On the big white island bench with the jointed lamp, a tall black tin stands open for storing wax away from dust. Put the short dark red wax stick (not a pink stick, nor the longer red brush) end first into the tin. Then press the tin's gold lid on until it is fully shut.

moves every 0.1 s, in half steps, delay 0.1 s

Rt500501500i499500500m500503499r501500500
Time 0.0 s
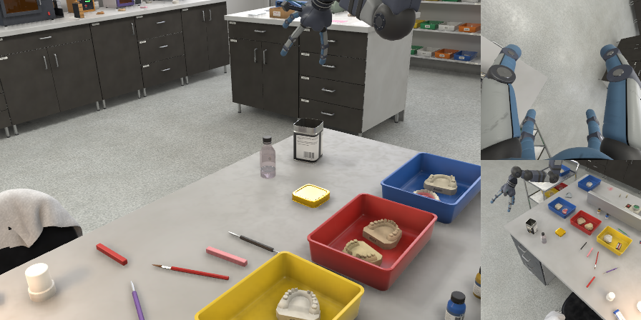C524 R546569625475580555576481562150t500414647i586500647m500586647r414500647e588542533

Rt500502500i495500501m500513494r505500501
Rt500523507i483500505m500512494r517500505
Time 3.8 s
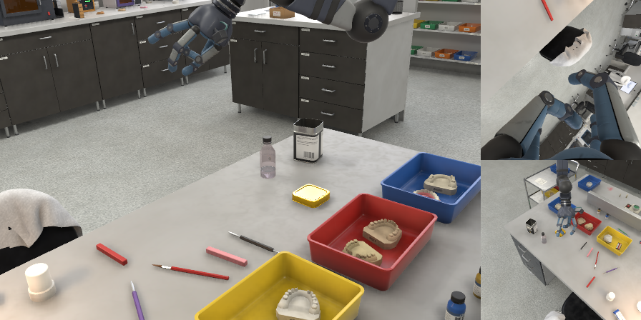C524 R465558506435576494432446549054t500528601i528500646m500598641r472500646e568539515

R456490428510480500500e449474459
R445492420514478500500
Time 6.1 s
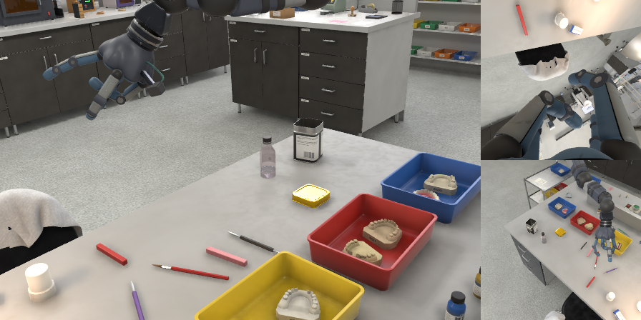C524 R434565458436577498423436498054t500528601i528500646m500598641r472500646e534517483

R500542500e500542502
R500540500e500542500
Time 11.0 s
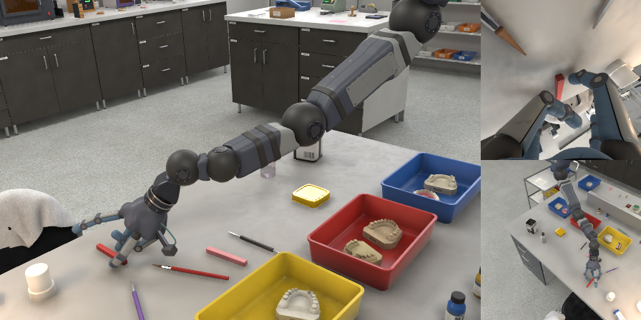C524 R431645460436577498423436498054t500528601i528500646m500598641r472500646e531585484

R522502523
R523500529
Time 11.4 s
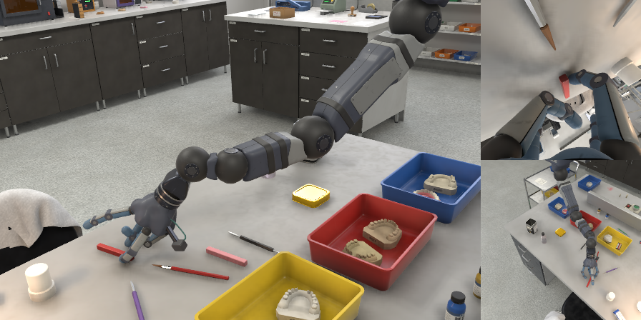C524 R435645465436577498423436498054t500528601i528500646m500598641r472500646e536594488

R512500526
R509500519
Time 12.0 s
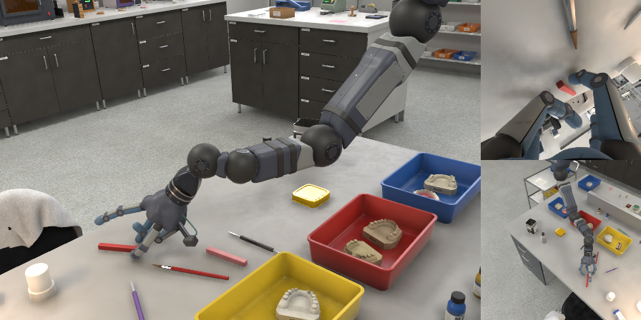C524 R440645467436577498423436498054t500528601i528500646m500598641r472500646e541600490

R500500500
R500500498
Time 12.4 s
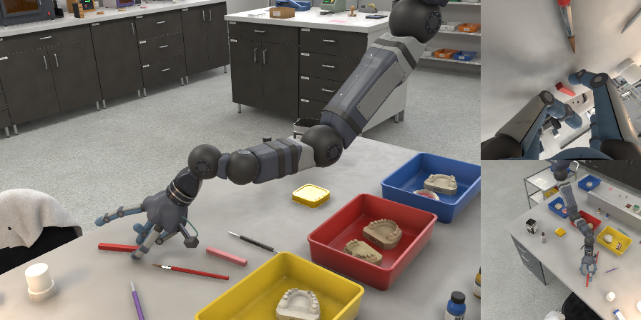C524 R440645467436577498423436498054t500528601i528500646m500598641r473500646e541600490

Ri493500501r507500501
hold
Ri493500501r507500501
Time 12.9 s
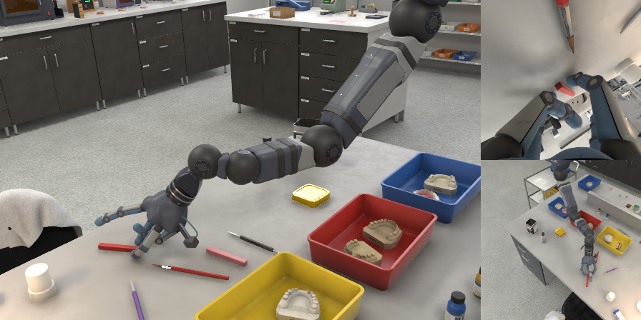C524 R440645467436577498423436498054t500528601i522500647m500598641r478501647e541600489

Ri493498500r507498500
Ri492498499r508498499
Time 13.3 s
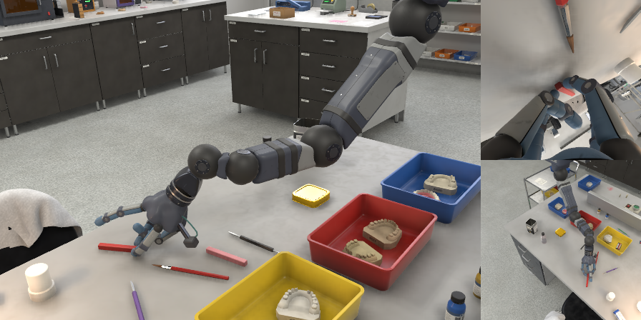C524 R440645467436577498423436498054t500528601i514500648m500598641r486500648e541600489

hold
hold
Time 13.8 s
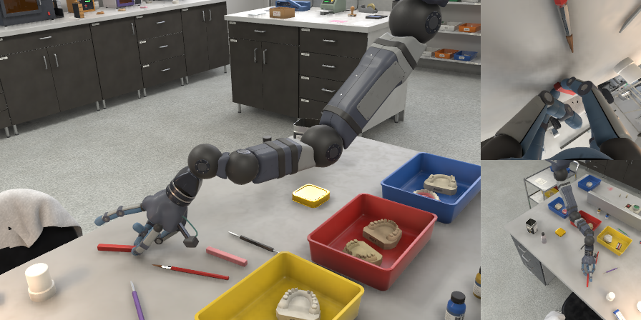C524 R440644467436577498423436498054t500528601i512499649m500598641r487499648e541600489

R500484500e500480500
R498472500r506499497e500470500
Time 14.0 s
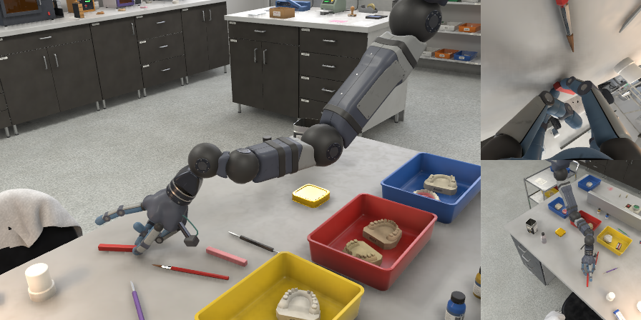C524 R440643467436577498423436498054t500528601i512498648m500598641r487498649e541598489

R498462500e500462500
R500454500e500458498
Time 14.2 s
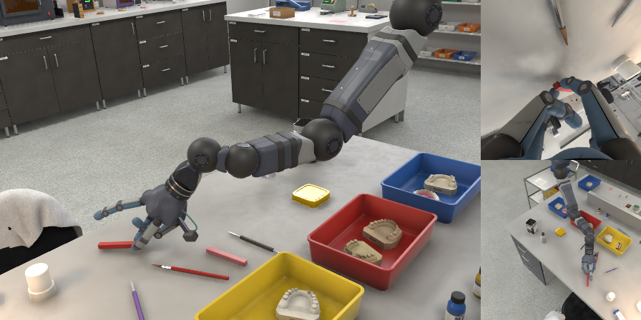C524 R440639467436577498423436498054t500528601i512498648m500598641r487498648e541594489

R500446498e499456496
R500450498e499458496
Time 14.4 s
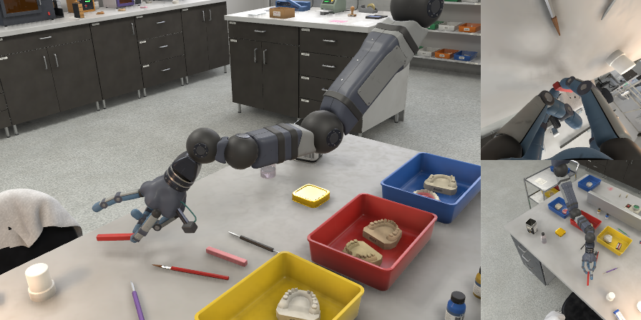C524 R440635467436577498423436498054t500528601i512498648m500598641r487498648e541592489

R500460500e500460500
R500460502e500460500
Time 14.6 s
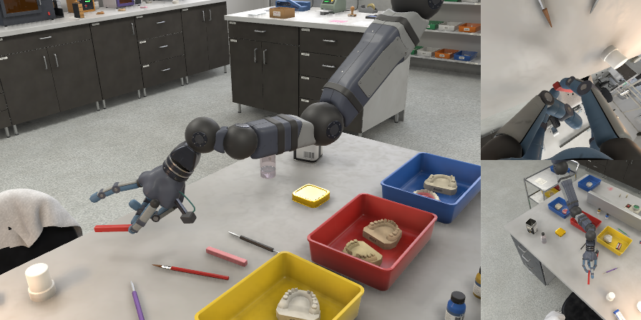C524 R440629467436577498423436498054t500528601i512498648m500598641r487498648e541587489

R500460500e500460500
R500460500e500460500
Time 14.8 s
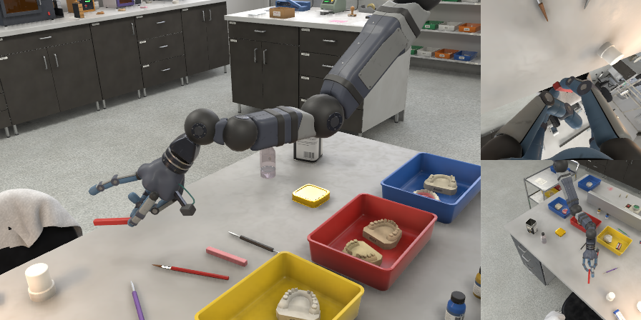C524 R440624467436577498423436498054t500528601i512498648m500598641r487498648e541580489

R502462500e500460500
R500460500e500458500
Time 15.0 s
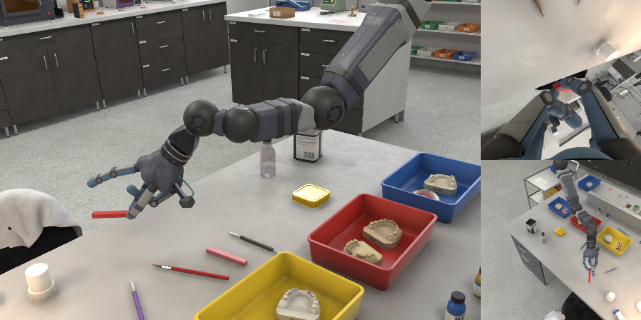C524 R440621467436577498423436498054t500528601i512498648m500598641r487498648e541578489

R500458500e500458498
R500458500e500458500
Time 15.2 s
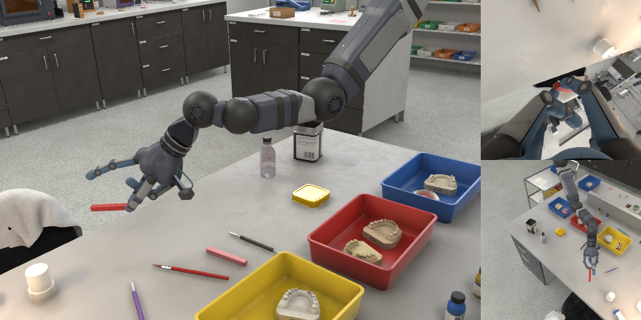C524 R440615467436577498423436498054t500528601i512498648m500598641r487498648e541571489

R500458500e500458500
R500458500e500458500
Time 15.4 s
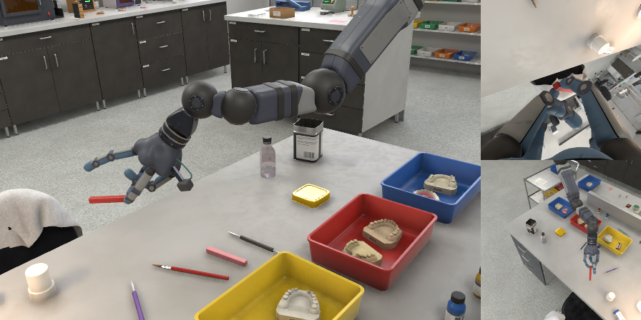C524 R440611467436577498423436498054t500528601i512498648m500598641r487498648e541569489

R500460500e500458500
R500458500e500458500
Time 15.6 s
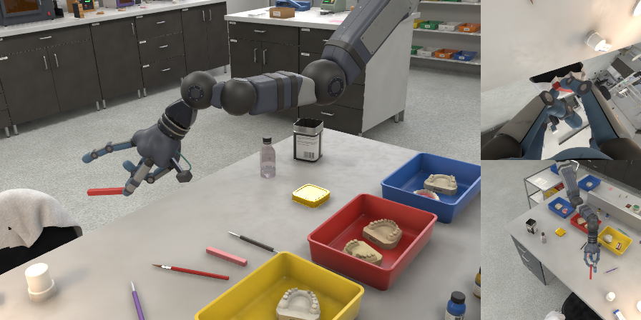C524 R440607467436577498423436498054t500528601i512498648m500598641r487498648e541565489

R500458500e500458500
R500460500e500458500
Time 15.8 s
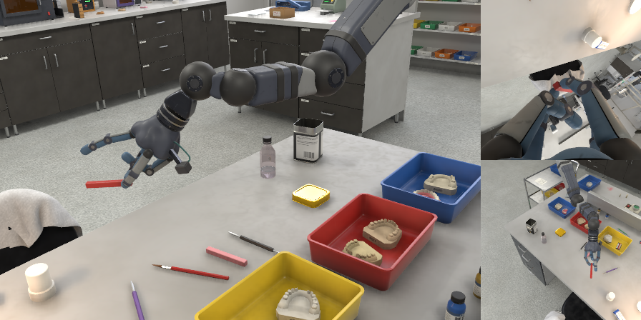C524 R440602467436577498423436498054t500528601i512498648m500598641r487498648e541560489

R500458500e500458500
R500458500e500458500
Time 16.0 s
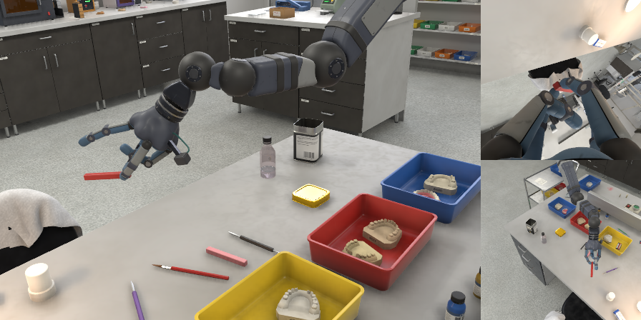C524 R440598467436577498423436498054t500528601i512498648m500598641r487498648e541555489

R500460500e500458500
R500460500e500458500
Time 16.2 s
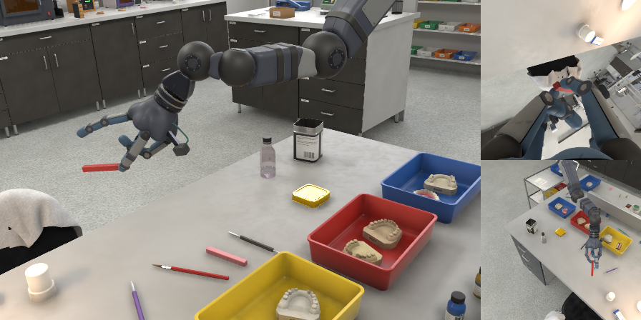C524 R440593467436577498423436498054t500528601i512498648m500598641r487498648e541551489

R500462500e500460500
R500470500e500462502
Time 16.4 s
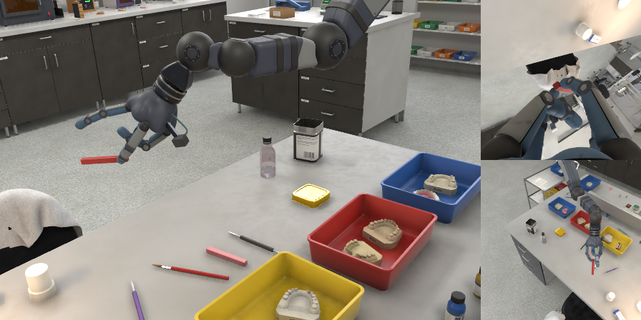C524 R440589467436577498423436498054t500528601i512498648m500598641r487498648e541546489

R500480500e502472502
R500490500e500486500
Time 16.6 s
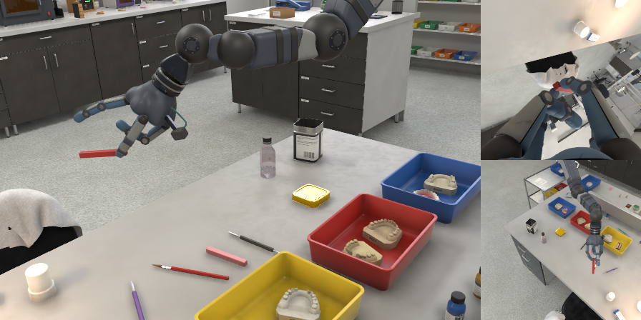C524 R440586467436577498423436498054t500528601i512498648m500598641r487498648e541542489

hold
hold
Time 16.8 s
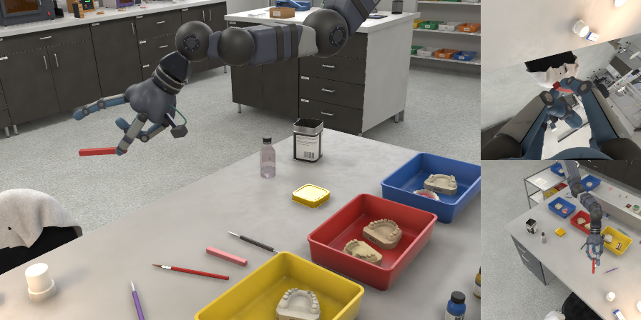C524 R440585467436577498423436498054t500528601i512498648m500598641r487498648e541540489

hold
R503496504
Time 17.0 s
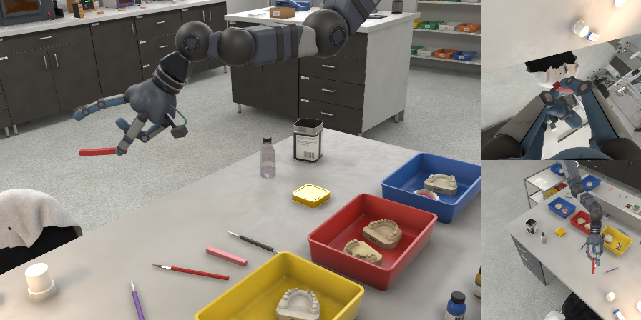C524 R440585467436577498423436498054t500528601i512498648m500598641r487498648e541540489

R518488522490504500500
R539482544479510497500
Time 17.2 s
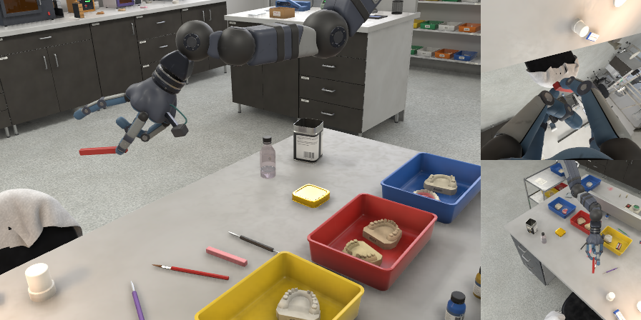C524 R441585467436577497423436499054t500528601i512498648m500598641r487498648e542540490

R559486566469520495500
R569490578461532496500
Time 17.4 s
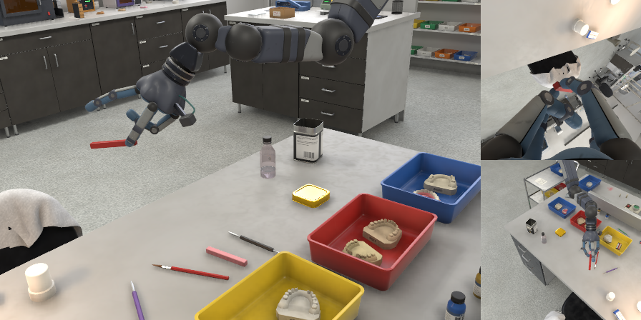C524 R446583473437577493423437509054t500528601i512498648m500598641r487498648e545545494

R579498589459542496500
R583500590457548495500
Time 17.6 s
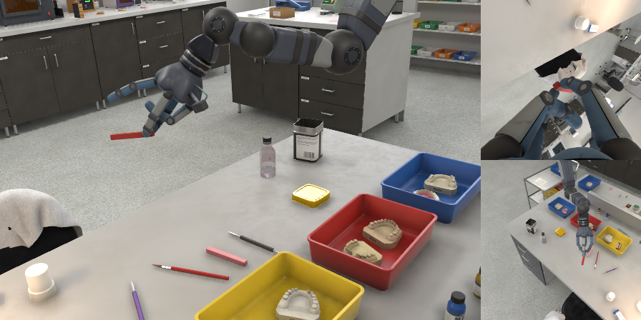C524 R454582482437577490424441528054t500528601i512498648m500598641r487498648e552552500

R583502588455554495500
R579506589457558495500
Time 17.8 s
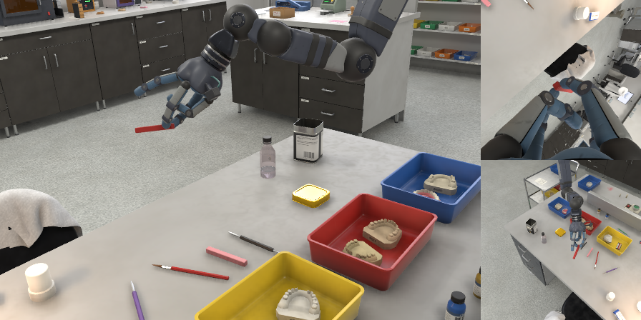C524 R463582492436576489431449551054t500528601i512498648m500598641r487498648e560558506

R574508586457558495500e577526539
R572508582459560496500e583524542
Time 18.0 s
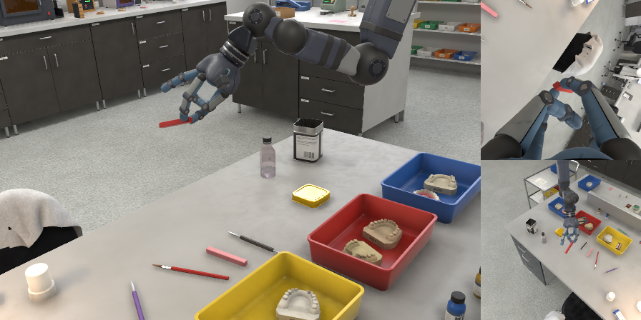C524 R472582501436576490443461572054t500528601i512498648m500598641r487498648e568561511

R571510580461560496500e584518535
R570508574461562498500e579512524
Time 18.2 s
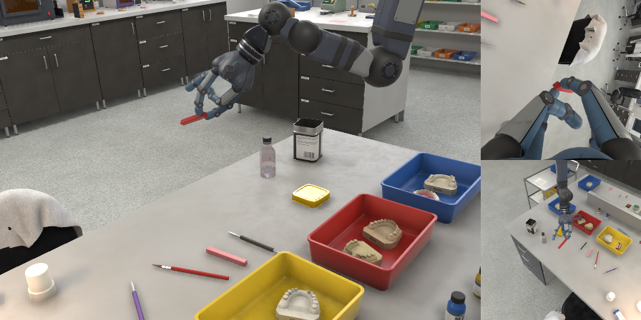C524 R482583512435576495466477591054t500528601i512498648m500598641r487498648e582565517

R568506572462564500500e575508515
R566506571464564500500e570504509
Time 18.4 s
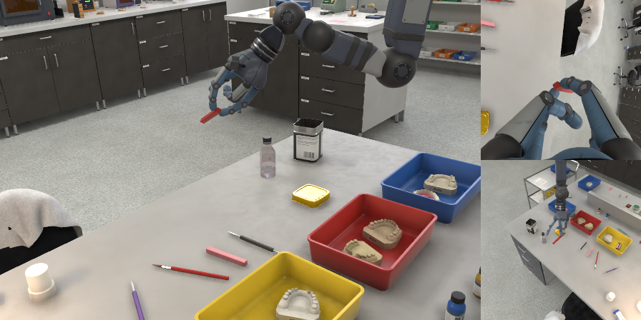C524 R488584518434575498483488598054t500528601i512498648m500598641r487498648e586566518

R564508573464564502500
R564508571464564504500
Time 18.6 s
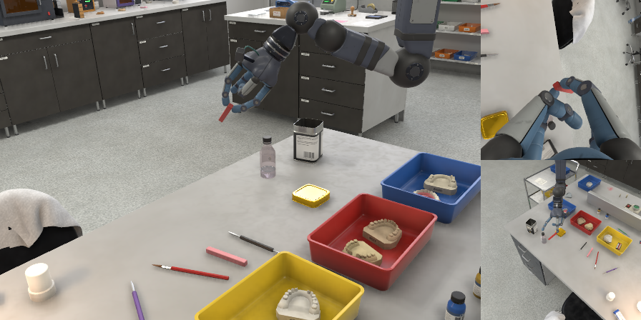C524 R495584526435576503507501600054t500528601i512498648m500598641r487498648e594566519

R563508569466564503500
R561510569466566505500
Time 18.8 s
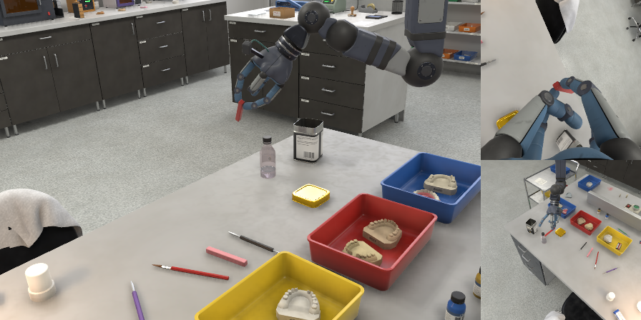C524 R502585533435575508530515594054t500528601i512498648m500598641r487498648e601566519

R561510567469566507500
R561508567471566509500
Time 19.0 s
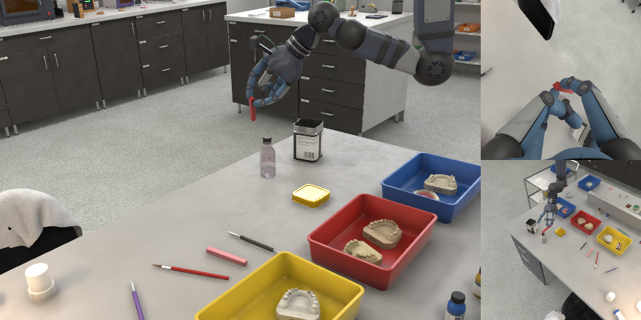C524 R508586540436576515551527582054t500528601i512498648m500598641r487498648e606565517

R559508570471566511500e539488462
R561510567471568511500e530490457
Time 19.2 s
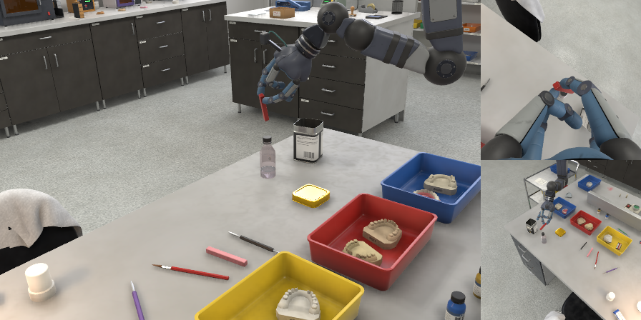C524 R517587550439575524571540558054t500528601i512498648m500598641r487498648e614564513

R561510567472568513500e520490458
R561508569474566514500e510492460
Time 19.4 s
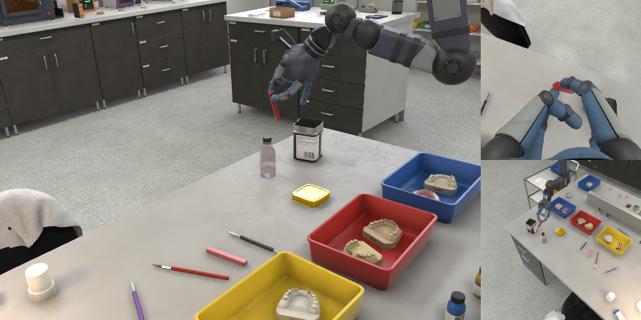C524 R523588557442576530581549533054t500528601i512498648m500598641r487498648e616563509

R564508571476566516500e502494459
R564508571478566516500e494496462
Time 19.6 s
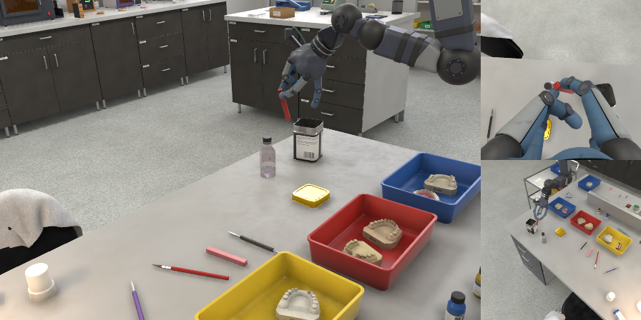C524 R528589562445575536583554514054t500528601i512498648m500598641r487498648e616562507

R563508567480562515500e489496469
R559508564484558515500e487500482
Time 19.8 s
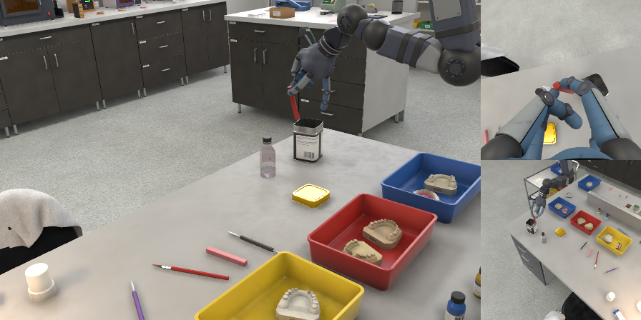C524 R537590571451576544578560484054t500528601i512498648m500598641r487498648e615561501

R549508555490546512500e491502493
R537504545493534509500e492502503
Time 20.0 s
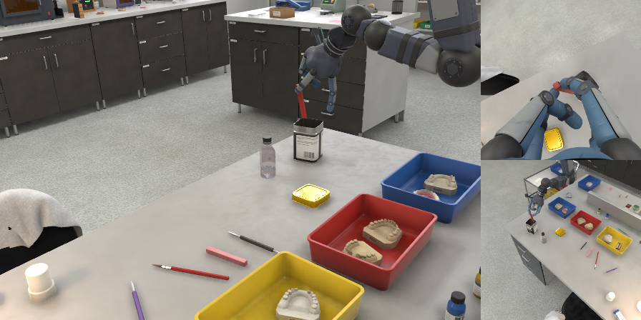C524 R541591576455576548573562470054t500528601i512498648m500598641r487498648e615562501

R524504527497520505500e495502507
R512502512e499502506
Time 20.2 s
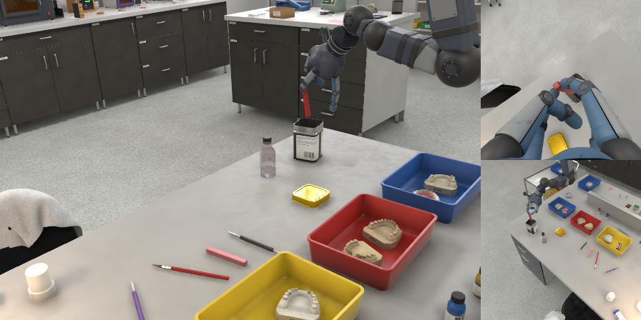C524 R545591580458575551566563460054t500528601i512498648m500598641r487498648e614562501

R505502505500502500500
hold
